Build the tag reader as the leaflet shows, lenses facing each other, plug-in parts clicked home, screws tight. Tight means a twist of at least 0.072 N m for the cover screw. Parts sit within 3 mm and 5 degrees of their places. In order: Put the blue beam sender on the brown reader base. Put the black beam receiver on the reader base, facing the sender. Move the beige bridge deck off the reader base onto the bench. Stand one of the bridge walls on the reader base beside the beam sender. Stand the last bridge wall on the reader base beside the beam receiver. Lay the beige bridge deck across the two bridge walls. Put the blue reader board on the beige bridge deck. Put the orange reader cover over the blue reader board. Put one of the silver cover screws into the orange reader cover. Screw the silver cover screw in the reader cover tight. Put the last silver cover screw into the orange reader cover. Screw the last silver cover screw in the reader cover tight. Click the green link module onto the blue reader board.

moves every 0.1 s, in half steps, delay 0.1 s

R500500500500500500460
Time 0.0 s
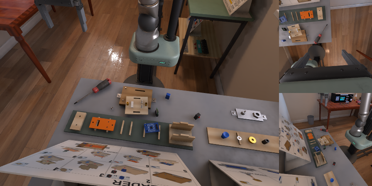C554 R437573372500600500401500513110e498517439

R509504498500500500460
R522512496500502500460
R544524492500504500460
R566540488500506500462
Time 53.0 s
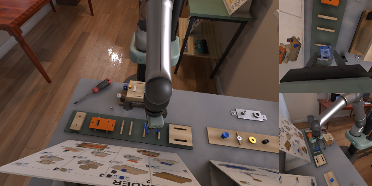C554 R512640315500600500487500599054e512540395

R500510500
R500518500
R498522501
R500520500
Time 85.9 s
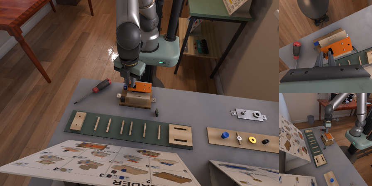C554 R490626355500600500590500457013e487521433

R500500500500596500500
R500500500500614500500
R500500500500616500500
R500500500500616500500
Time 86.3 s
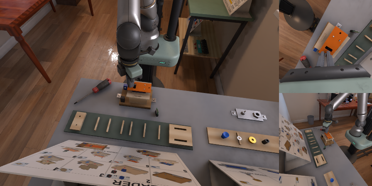C554 R490626355500600500541500409008e491520432

R500500500500616500500
R500500500500616500500
R500500500500616500500
R500500500500616500500
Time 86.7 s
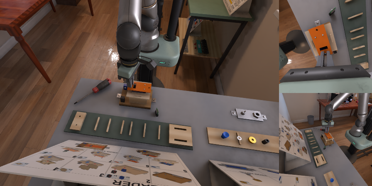C554 R491626355500600500454500411008e495520432

R500500500500616500500
R500500500500616500500
R500500500500616500500
R500500500500616500500
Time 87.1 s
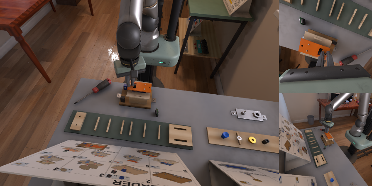C554 R490626355500600500402500480008e498519431

R500500500500616500500
R500500500500616500500
R500500500500616500500e502500499
R500500500500616500500
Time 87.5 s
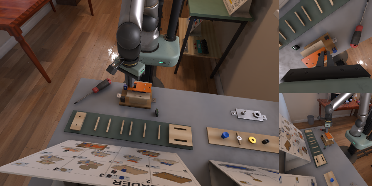C554 R490626355499600500431500572008e501519431

R500500500499616498500
R502500499500616500500
R501500502500616500500
R501500502499616498500
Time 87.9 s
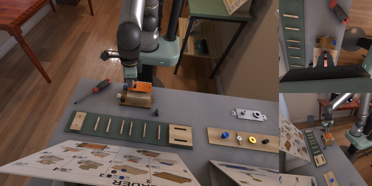C554 R490626355500600500502500600008e502519431

R500500500499616498500
R502500499500616500500
R500500500500616500500
R500500500500616500500
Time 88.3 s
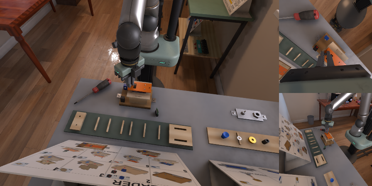C554 R491626355500600500580500561008e505519430

R500500500500608500500
R500500500500566500500
R500500500500522500500
R500500500500504500500
